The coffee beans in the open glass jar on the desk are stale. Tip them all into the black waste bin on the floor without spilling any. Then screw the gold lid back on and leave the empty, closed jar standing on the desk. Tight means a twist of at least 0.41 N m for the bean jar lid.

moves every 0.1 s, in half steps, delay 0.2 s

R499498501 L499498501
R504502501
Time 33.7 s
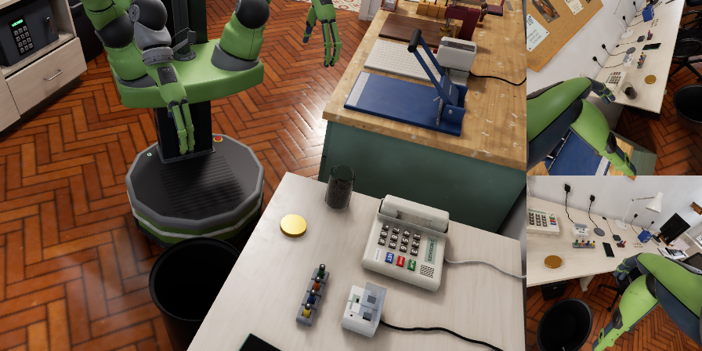C542 R455648454500600500539500408118t515472641i523610644m506610644e381563544 L540635532500600500461500592118t515527641i523390644m506390644e525557649

R511506500500498497500
R528514496500498492500
R545524493500496486500
R569536491499494480500
R587548489501492476500
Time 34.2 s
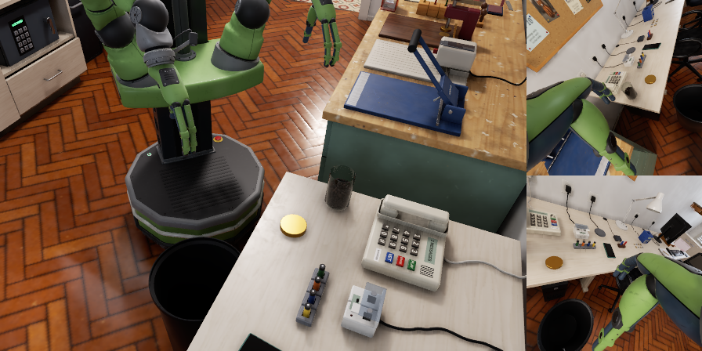C542 R457649454501600500539500408118t515472641i523610644m506610644e382564543 L540635532500600500461500592118t515527641i523390644m506390644e525557649

R604556492501492470500
R614562493501492467500
R619564497502492463500
R620566501503492462500
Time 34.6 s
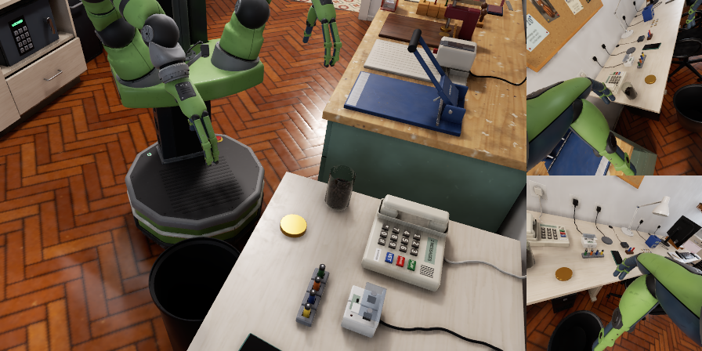C542 R470656452513599501542495409118t515472641i523610644m506610644e387567537 L540635532500600500461500592118t515527641i523390644m506390644e525557649

R619566505506492459500
R619568508507494457500
R616568511507496455500
R616568517509496453500
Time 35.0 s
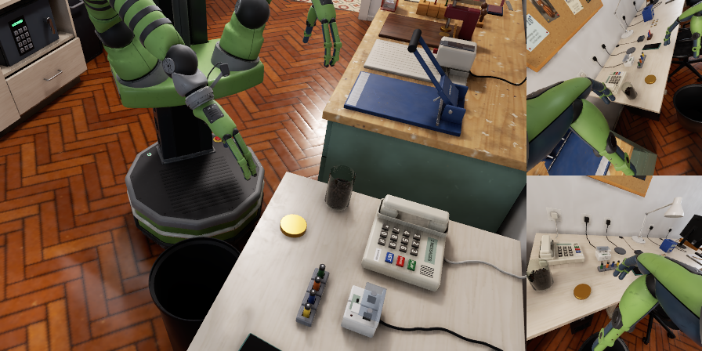C542 R491666452533594504545488411118t515472641i523610644m506610644e396574528 L540635532500600500461500592118t515527641i523390644m506390644e525557649

R609568521510498452500
R604566524510498452500
R598564527511500450500e550584448
R590560530513502452500e550588451
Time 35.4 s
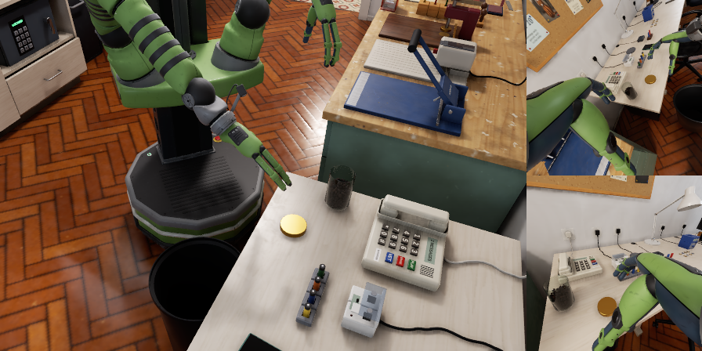C542 R511677454555583510543482412118t515472641i523610644m506610644e404585519 L540635532500600500461500592118t515527641i523390644m506390644e525557649

R580558532514504450500e544590454
R570554531514504453500
R556548528513504457500
R545540526512504464500
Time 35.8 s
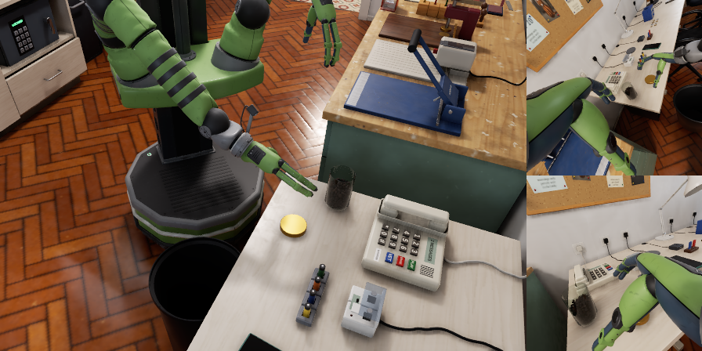C542 R528686459575565515537477410118t515472641i523610644m506610644e412599510 L540635532500600500461500592118t515527641i523390644m506390644e525557649

R529530519508504471500
R519520515507504479500
R510510510
hold
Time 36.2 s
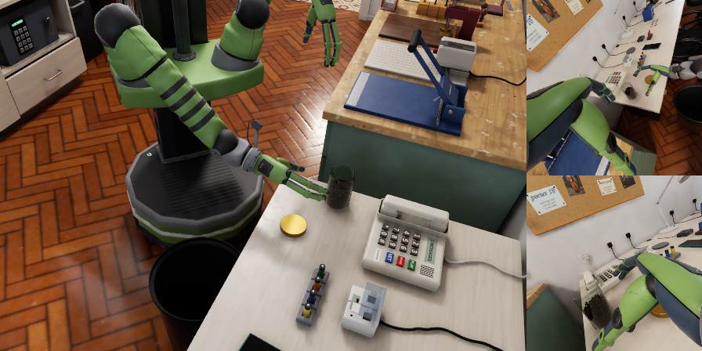C542 R537693463587546517530476408118t515472641i523610644m506610644e416612505 L540635532500600500461500592118t515527641i523390644m506390644e525557649

hold
hold
hold
hold
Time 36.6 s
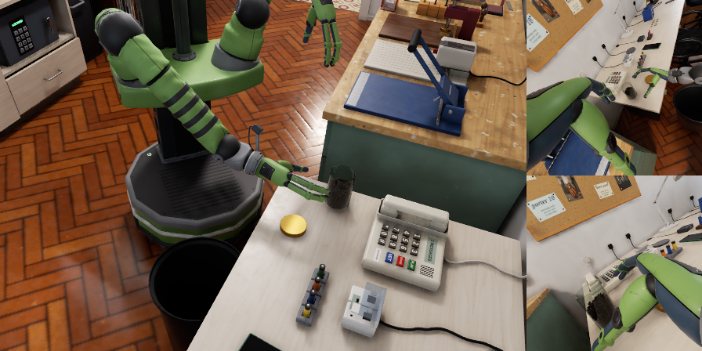C542 R539694464590541516528476407118t515472641i523610644m506610644e417615503 L540635532500600500461500592118t515527641i523390644m506390644e525557649

hold
R499496501
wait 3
R503500503t500503501i500497500m500497500
R509502503t500504502i500495500m500495500
R520508505i500495500m500495500
R529512508t500507501i500495500m500495500
R543518510t500505501i500495500m500495500
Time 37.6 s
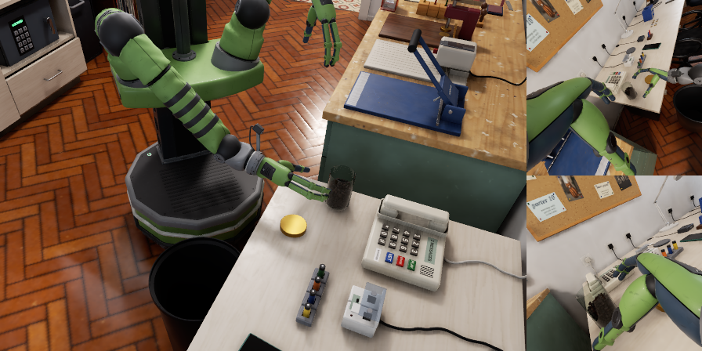C542 R540694464590541516528476407116t515475642i523606644m506607644e417615504 L540635532500600500461500592118t515527641i523390644m506390644e525557649

R553522511t500505500i500495500m500495500
R560526513t500504500i500495500m500495500
R560526513t500504501i500495500m500495500
R553524511t499503502i500495500m500495500
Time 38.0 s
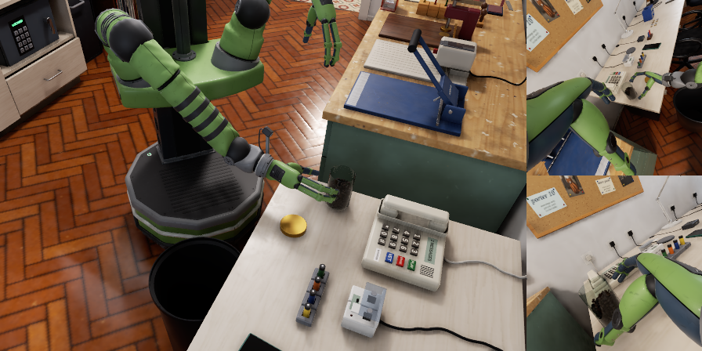C542 R547697466590541517528476407103t515482643i523600644m506600644e422619504 L540635532500600500461500592118t515527641i523390644m506390644e525557649

R546518510t500503500i500495500m500495500
R531512508t500501501i500495500m500495500
R521508507t500500501i500495500m500495500
R513502504t500504499i500495500m500495500
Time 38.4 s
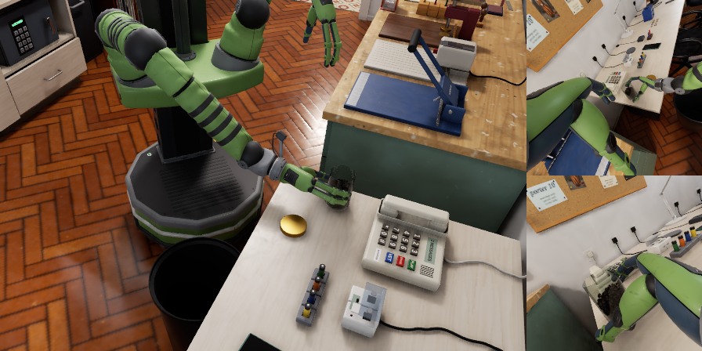C542 R556701467590541517528476407092t515487644i523593644m506594644e430625505 L540635532500600500461500592118t515527641i523390644m506390644e525557649

Ri500495500m500495500
Rt500506498i500495500m500495500
Rt500504499i500495500m500495500
Rt500504500i500501500m500495500
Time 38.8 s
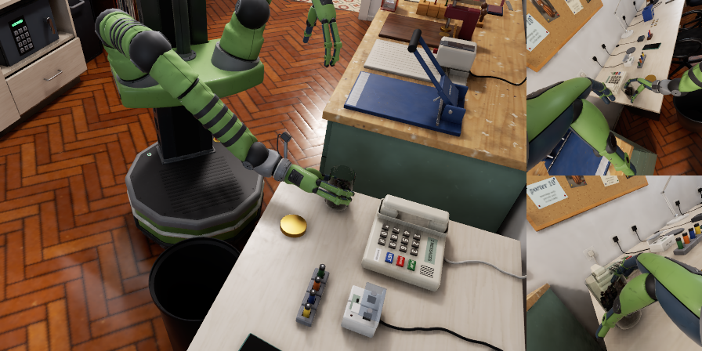C542 R558702468590541516528476407084t515489643i523588644m506588644e432627506 L540635532500600500461500592118t515527641i523390644m506390644e525557649

Rt500501500m501500500
Rt500509503i500492499m500497499
R497498500t500520505i499484498m500492498
Rt500529505i499479497m499488497
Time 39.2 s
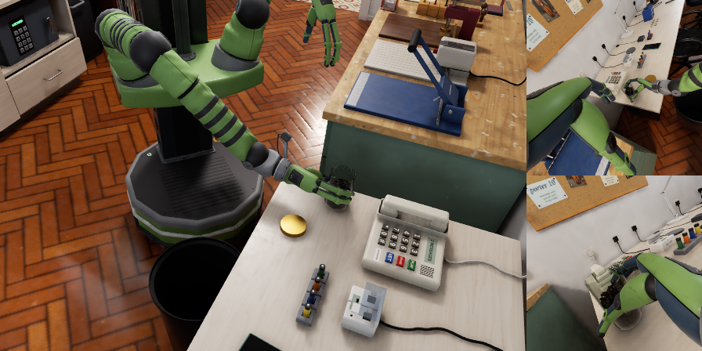C542 R558702468590541516528476407079t515492643i523587644m506586644e432627506 L540635532500600500461500592118t515527641i523390644m506390644e525557649

R497496500
R497488500m500488498
R497476500t501525503m500490498
R499454501
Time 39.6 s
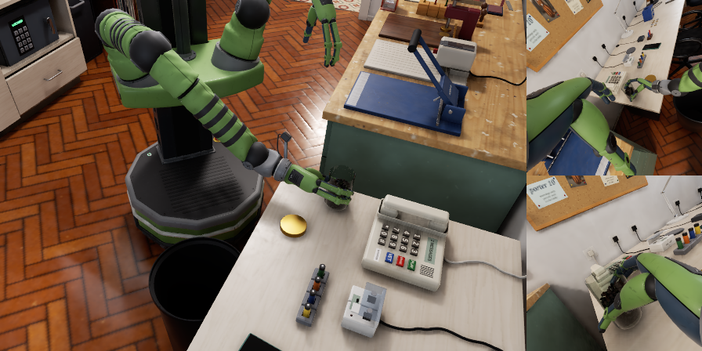C542 R558702468590541516528476407071t515498646i523584644m506585643e432627506 L540635532500600500461500592118t515527641i523390644m506390644e525557649

R499436501e493456510
R499424501e490448513
R499422501e488448513
R497434503e489456512
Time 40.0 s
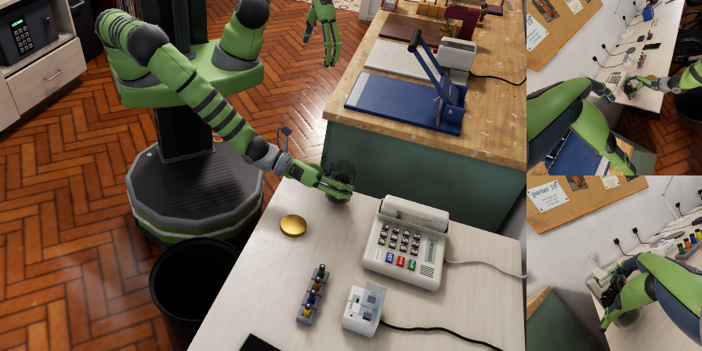C542 R558696468590541516528477407070t514499646i523584644m506585644e431623507 L540635532500600500461500592118t515527641i523390644m506390644e525557649

R497450503e492468509
R497468500
hold
hold
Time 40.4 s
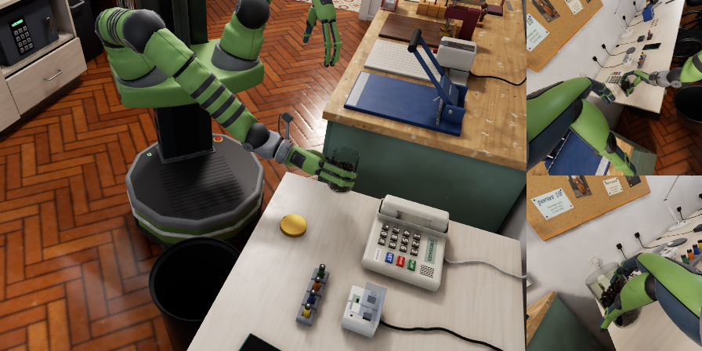C542 R558686468590541516528476407070t514499646i523584644m506585644e430615509 L540635532500600500461500592118t515527641i523390644m506390644e525557649

R499496501
hold
hold
R489498500
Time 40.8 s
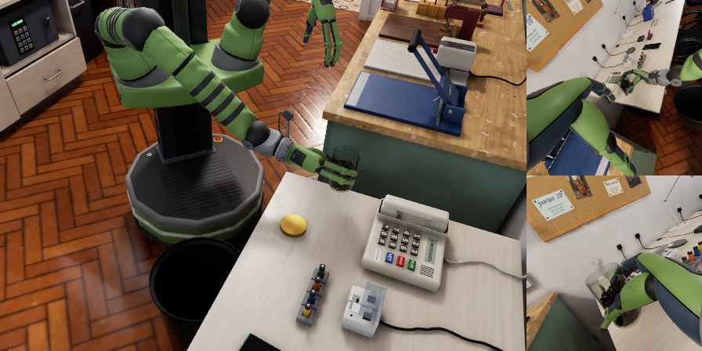C542 R558685468590541516528476407070t514499646i523584644m506585644e429614509 L540635532500600500461500592118t515527641i523390644m506390644e525557649

R476498499
R455498496496502502500
R433498492494502503500
R409496488493502504500
R389498486492502506500
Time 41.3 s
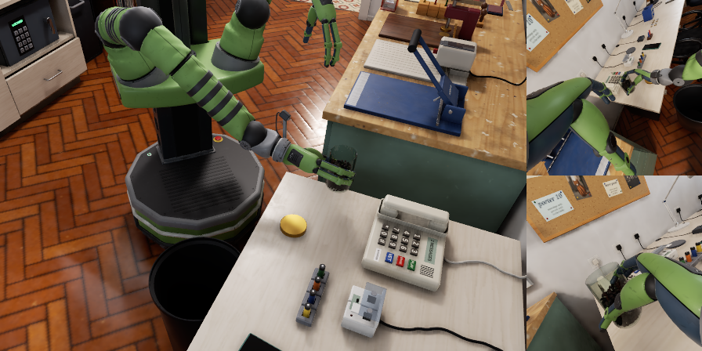C542 R555685467590541516528476407070t514499646i523584644m506585644e427613509 L540635532500600500461500592118t515527641i523390644m506390644e525557649

R372498484490502507500
R364500484489502509500e419452498 L497500500
R358500481489504509500 L496504493
R358500481489504509500 L494510483500498500500
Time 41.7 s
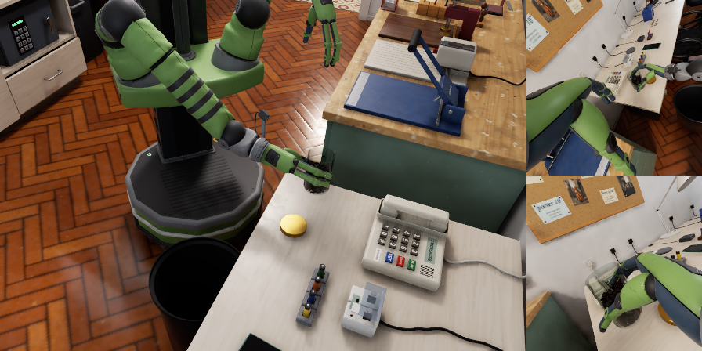C542 R539685465589545513527473408070t514499646i523584644m506585644e417607507 L540635532500600500461500592118t515527641i523390644m506390644e525557649

R358498481489504509500 L491520466
R359500480489502509500 L487530447500496500500
R364510481489502509500 L482544425500494500500
R372522481489502509500 L479554406499490499500
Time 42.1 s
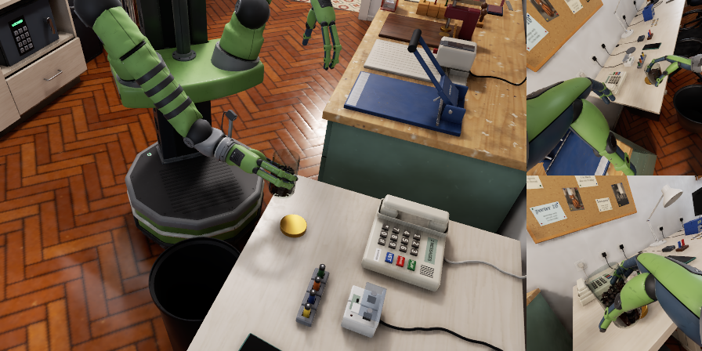C542 R516686461587550507526468409070t514499646i523584644m506585644e403599508 L539636529500600500461500592118t515527641i523390644m506390644e526557646

R383542480488502510500e450500494 L476562392499490499500
R395560480488502510500 L473566383499490499500
R409580480486502512500 L473568380499490499500
R417598480488502513500 L473570380499490499500
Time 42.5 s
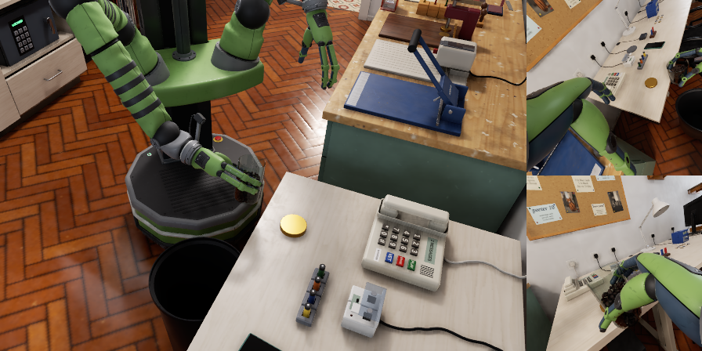C542 R495689458584554502526464411070t514499646i523584644m506585644e391596508 L536644515500600501457499590118t515527641i523390644m506390644e529558630

R426610479486502515500 L473570380497490500500
R429614479485500513500 L474572379497488500500
R429616479485502513500 L474570379497488500500
R429616479485502513500 L474570379499488499500
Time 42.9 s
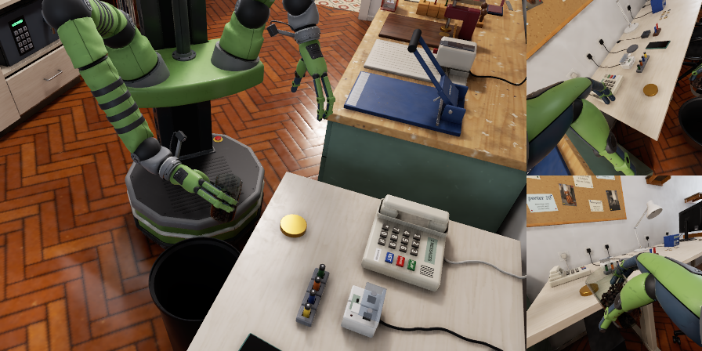C542 R481705454580560497528459413070t514499646i523584644m506585644e388603504 L532656496500600501452499588118t515527641i523390644m506390644e530563607

R430618481485502513500e502588466 L473570380499490499500
R432618479483502515500 L474570382499490499500
R432618479483502515500 L473572383497490500500
R430616481483502515500 L477576387497490500500
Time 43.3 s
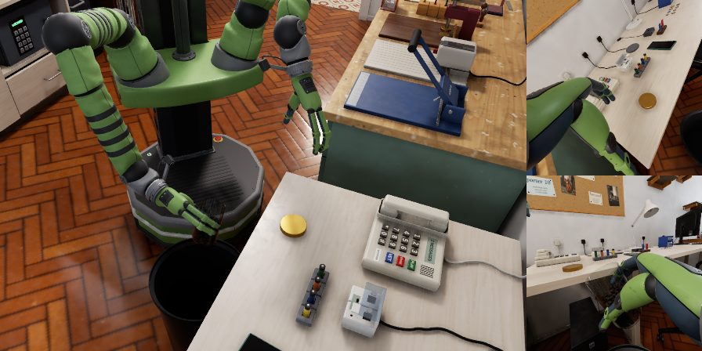C542 R469724450575565491530454417070t514499646i523584644m506585644e387616498 L528667476500600501446499584118t515527641i523390644m506390644e526572585

R430614481485502513500 L477580399499490499500
R436608483485502513500 L482584411499490499500
R443594485486502512500 L485580431499492499500
R453578486489502512500 L490572449497494500500
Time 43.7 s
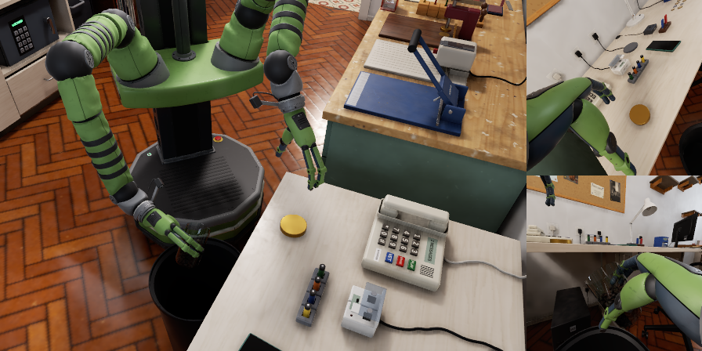C542 R457744446570570485533449421070t514499646i523584644m506585644e386631493 L524680457500600501441499581118t515527641i523390644m506390644e521585566

R466556490 L494556469497496500500
R476536494494500506500 L497540483
R486520498 L498524493
hold
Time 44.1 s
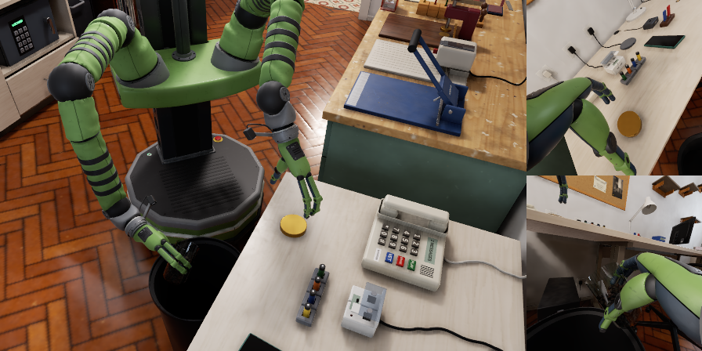C542 R449759443566573480536446424070t514499646i523584644m506585644e385643491 L522692447500600500438500579118t515527641i523390644m506390644e517597555

hold
hold
hold
hold
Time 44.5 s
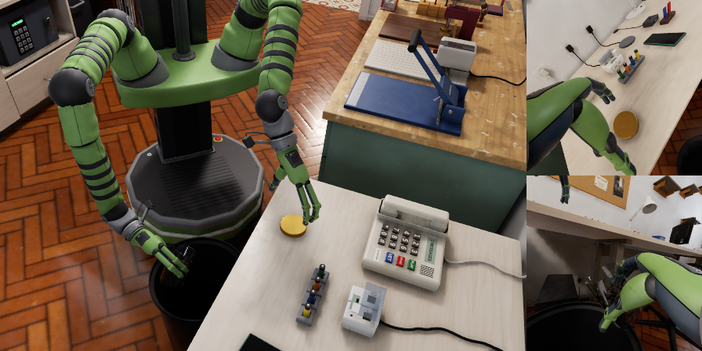C542 R447762442565573479537445425070t514499646i523584644m506585644e384646491 L521696445500600500438500578118t515527641i523390644m506390644e516599554

hold
R503494503 L502496504
L503494506
hold
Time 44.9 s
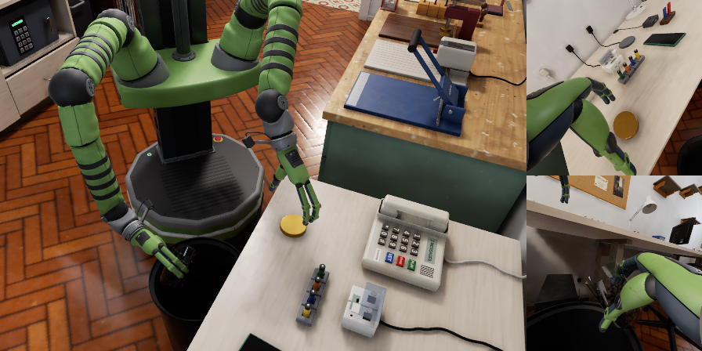C542 R447762442565573479537446425070t514499646i523584644m506585644e384646491 L521696445500600500438500578118t515527641i523390644m506390644e516599554

R501496501 L502496504
hold
hold
Lt501494502i500496499m500495500
Lt501496501
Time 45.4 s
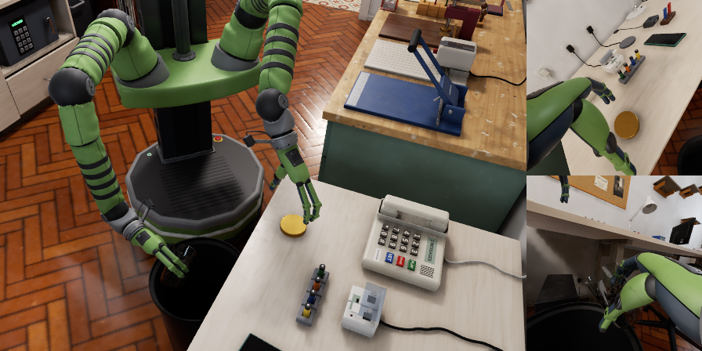C542 R447761442565573479537446425070t514499646i523584644m506585644e384645491 L522695446500600500438500578118t515527641i523390644m506390644e516599554

Lt501496501
Lt500497501
Lt500497502
Lt500497501
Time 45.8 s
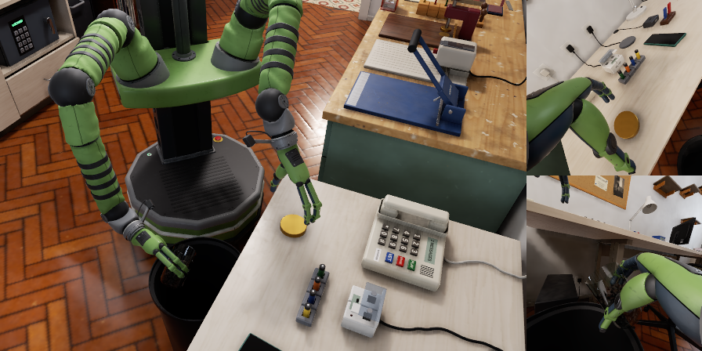C542 R447761442565573479537446425070t514499646i523584644m506585644e384645491 L522695446500600500438500578118t516522642i523386643m506385644e516599554

Lt500497501
Lt500496500
Lt501494500
Lt501493501
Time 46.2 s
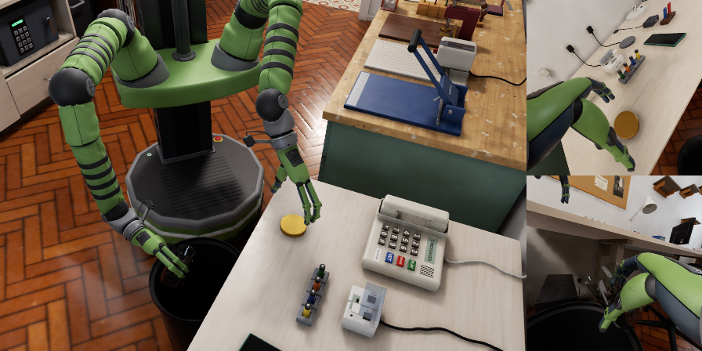C542 R447761442565573479537446425070t514499646i523584644m506585644e384645491 L522695446500600500438500578118t516519644i523386643m506385644e516599554

Lt501489501
Lt501490501
Lt501490500
Lt502488501
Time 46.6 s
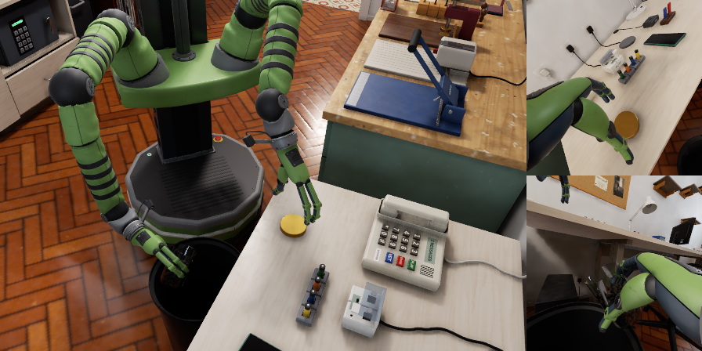C542 R447761442565573479537446425070t514499646i523584644m506585644e384645491 L522695446500600500438500578109t517509645i523386643m506385644e516599554

Lt502488501
Lt501490501
Lt501494498
Lt500496502
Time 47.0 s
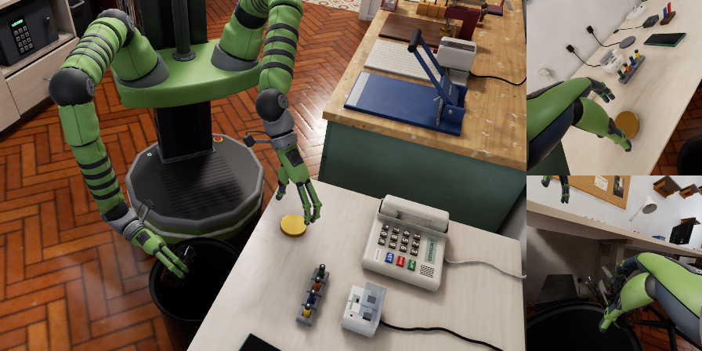C542 R447761442565573479537446425070t514499646i523584644m506585644e384645491 L522695446500600500438500578092t520492650i523386643m506385644e516599554

Lt500496503
hold
Lt501496500
Lt501496501
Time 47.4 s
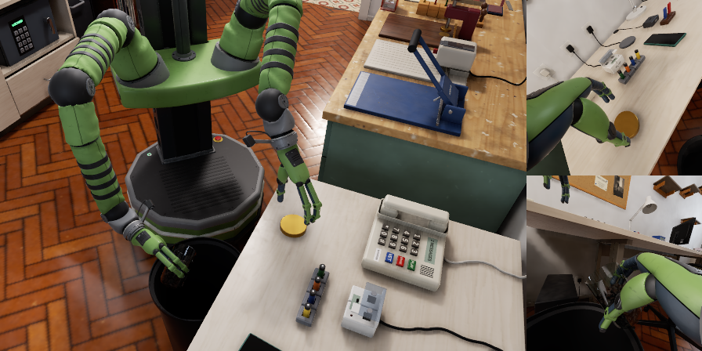C542 R447761442565573479537446425070t514499646i523584644m506585644e384645491 L522695446500600500438500578087t520487650i523386643m506385644e516599554

hold
Lt500496500
Lt500496500
Lt500496500
Lt501496500
Lt501496500
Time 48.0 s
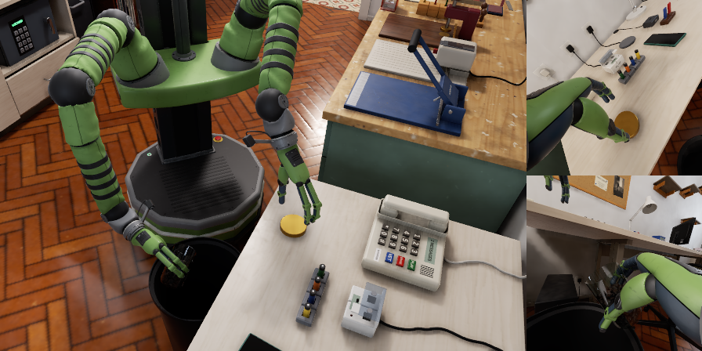C542 R447761442565573479537446425070t514499646i523584644m506585644e384645491 L522695446500600500438500578080t521481650i523386643m506385644e516599554

Lt501497500
R499498501497500503500 Lt500498500
R497498500493500504500
R496500496488500510500
R494500494482500516500
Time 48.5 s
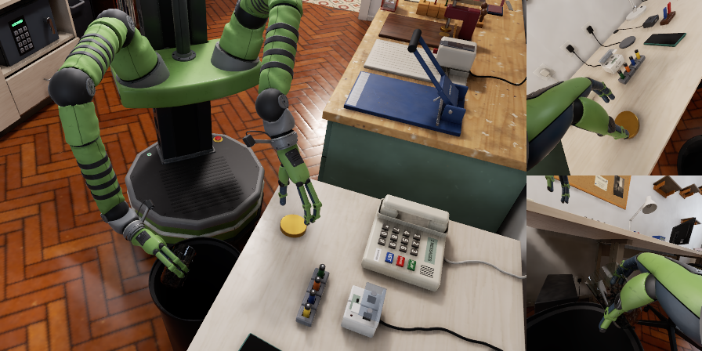C542 R447761442565573479537445425070t514499646i523584644m506585644e384645491 L522695446500600500438500578075t522476650i523386643m506385644e516599554

R493502493475500523500 Lt500499500
R491502492468500528500e535498500
R490502490464500532500
R491502492461500535500
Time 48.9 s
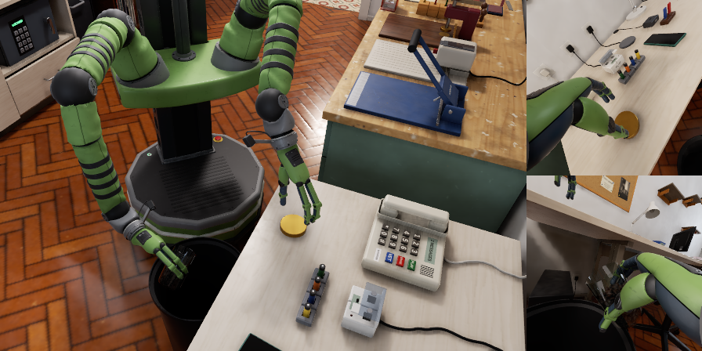C542 R446762441559576472541442430070t514499646i524584644m506585644e386645491 L522695446500600500438500578075t521475650i523386643m506385644e516599554

R491502492461502535500
R494502494461500535500
R494502494461500535500
R496500496461500535500
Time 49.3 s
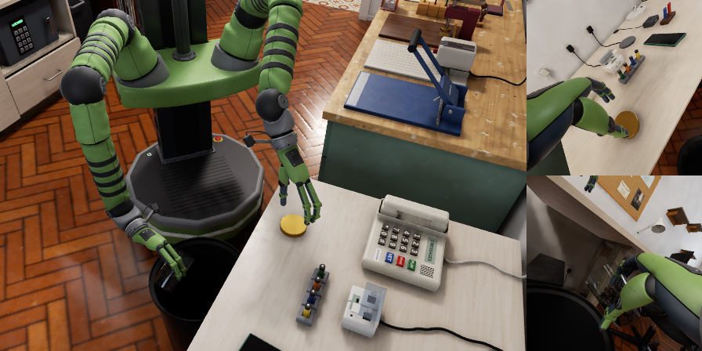C542 R444763438545578456552437442070t514499646i524584644m506585644e392644492 L522695446500600500438500578074t522474650i523386643m506385644e516599554

R497498497461500535500 Lt500499500
R497498500460502536500
R500498503460500536500 L500502503
R504496507461500535500 L500508503
